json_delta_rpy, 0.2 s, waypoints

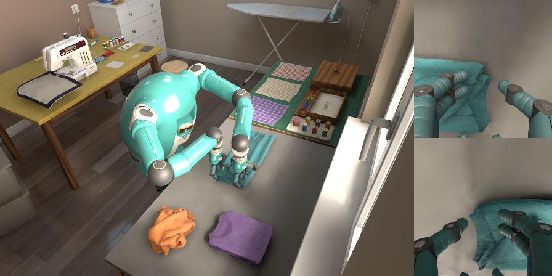R 394 -132 48, 0 8 -100, -10 99 8, 42, tips 0 -30 146, 12 29 147, -12 29 147. L 512 -131 48, 0 6 -100, 0 -100 -6, 42, tips 0 30 145, 12 -29 147, -12 -29 147. Base. Camera 899 -1007 1066, -42 66 -62, 86 50 -5

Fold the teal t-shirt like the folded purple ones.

{"right": {"position": {"x": 2.8, "y": 4.7, "z": -5.9}, "thumb": {"thumb_x": 0.0, "thumb_y": -0.1, "thumb_z": 0.0}, "index": {"index_x": 0.0, "index_y": 0.1, "index_z": -0.1}, "middle": {"middle_x": 0.0, "middle_y": 0.1, "middle_z": -0.1}}, "left": {"position": {"x": -1.5, "y": 7.9, "z": -5.8}, "thumb": {"thumb_x": 0.0, "thumb_y": -0.4, "thumb_z": -0.1}, "index": {"index_x": 0.0, "index_y": 0.2, "index_z": -0.1}, "middle": {"middle_x": 0.0, "middle_y": 0.4, "middle_z": -0.1}}, "base": {"forward": 0.0, "left": 0.2, "turn_left": 0.0}}
